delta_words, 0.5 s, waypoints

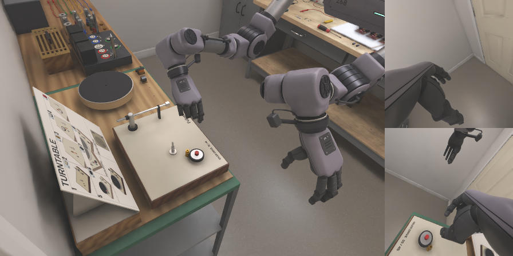R 29 566 596, 15 99 -8, 36 -13 -92, 15, tips 15 25 124, 22 67 126, 5 43 75, -11 40 66, -27 38 59. L 269 499 318, -5 100 5, -51 -7 86, 82, tips 15 2 124, 25 -95 126, 5 -96 125, -15 -96 122, -38 -95 107. Base. Camera 1697, 3 72 69, 100 -4 0

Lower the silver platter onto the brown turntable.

R right 4 down 5 near 1 tipaway 9 cw 15 tipright 10 close 1t500500500i500500500m500500499r500500500l500500500 L left 13 down 39 away 21 tipaway 15 ccw 2 tipleft 11 close 16t500491500i500507500m500509500r501510500l501509503 B500500500
